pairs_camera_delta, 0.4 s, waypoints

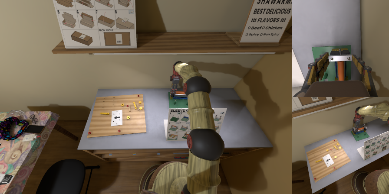R 267 -77 1075, 3 59 81, 8 -81 58, 83. Base. Camera 932, 0 -61 -79

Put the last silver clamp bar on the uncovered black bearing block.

position x=+0 y=+12 z=+19 rotation rx=-1.1 ry=-1.3 rz=+1.6 grip=-10 | base forward=+0 left=+0 turn_left=+0.0
